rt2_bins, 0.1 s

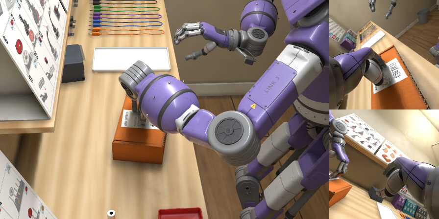R 327 -148 172, 84 8 -53, 53 4 85, 52, tips 15 14 125, 21 80 125, 4 80 125, -13 81 122. L 435 65 79, 1 0 -100, -2 100 0, 33, tips 14 -24 124, 21 -71 125, 3 -71 125, -13 -72 122. Base. Camera 384 1090 909, 0 -79 -62, -100 -2 4

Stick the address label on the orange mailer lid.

0 128 128 128 128 128 128 117 128 128 128 128 128 128 128 128 128 128 128 128 118 128 133 128 128 128 160 128 128 128 128 128 128 128 128 129 128 128 128 128 128 128
